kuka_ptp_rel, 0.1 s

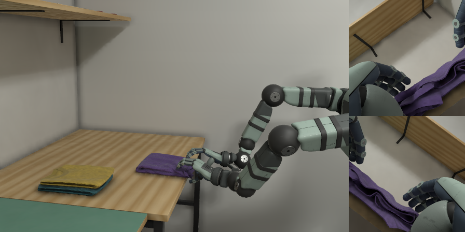R joints 99 -6 2 81 -29 75 -18, 667 -66 7, 79 30 -54, 56 -1 83, 59, tips 12 3 104, 18 75 105, 3 75 105, -11 76 102. L joints 85 13 30 72 -53 52 -67, 677 47 10, 78 -34 -53, -56 1 -83, 60, tips 13 -3 105, 18 -76 105, 3 -75 105, -11 -76 102. Torso joints 594. Base. Camera 481 1357 497, 18 -96 -20, -98 -19 2

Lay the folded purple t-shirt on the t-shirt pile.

R: PTP_REL {A1 -0.47, A2 -0.05, A3 -0.05, A4 -0.42, A5 0.05, A6 0.05, A7 0.05}
L: PTP_REL {A1 -0.45, A2 -0.21, A3 -0.05, A4 -0.63, A5 0.02, A6 -0.08, A7 0.21}
L: GRIP(60.0)
